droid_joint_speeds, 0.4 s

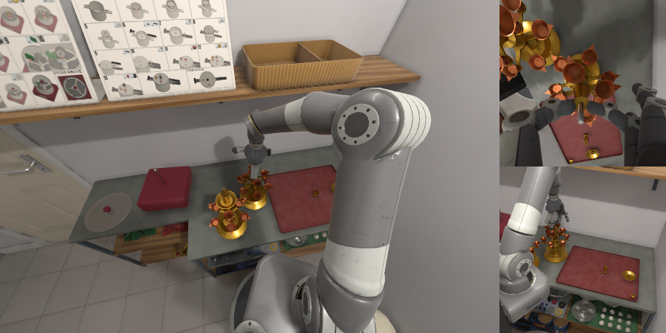R joints -8 31 34 102 -38 61 23, 507 310 260, 1 0 -100, 98 21 1, 17, tips 0 -24 158, 30 95 176, 0 17 161, -30 95 176. Torso joints 844. Base. Head 18 50. Camera 13 180 908, 61 19 -77, 30 -95 0

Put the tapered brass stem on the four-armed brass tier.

[0.00, 0.00, 0.00, 0.00, 0.00, 0.01, 0.00, 0.90, 0.000, -0.020, 0.009, 0.000, 0.000, 0.000, 0.000, 0.032, 0.017, 0.000, 0.000, 0.000, 0.000, 0.000, 0.000, 0.000, 0.00, 0.00]
